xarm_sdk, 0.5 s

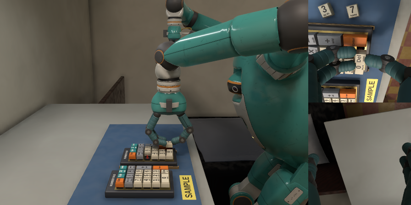R 392 -133 221, 0 0 -100, 0 100 0, 126, tips 0 -75 146, 12 74 147, -12 74 147. L 381 375 54, 0 1 -100, -100 -9 0, 11, tips 0 16 130, 12 -13 131, -12 -13 131. Camera 337 1071 349, 11 -96 -25, -99 -12 -1
right.set_servo_cartesian([391.7, -133.2, 220.5, 179.9, 0.0, 179.9])
right.set_gripper_position(850)
right.move_thumb(0.0, -74.9, 145.6)
right.move_index(11.5, 73.6, 146.7)
right.move_middle(-11.5, 73.6, 146.7)
left.set_servo_cartesian([380.9, 375.4, 53.6, 179.9, 0.3, -84.8])
left.set_gripper_position(77)
left.move_thumb(0.0, 15.8, 129.6)
left.move_index(11.5, -12.8, 130.7)
left.move_middle(-11.5, -12.7, 130.8)

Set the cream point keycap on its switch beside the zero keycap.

right.set_servo_cartesian([391.8, -133.1, 220.5, 180.0, 0.0, 179.9])
left.set_servo_cartesian([380.9, 375.5, 44.6, 179.9, 0.3, -84.4])
left.set_gripper_position(63)
left.move_thumb(0.0, 14.9, 129.6)
left.move_index(11.5, -10.8, 129.7)
left.move_middle(-11.5, -11.6, 130.6)
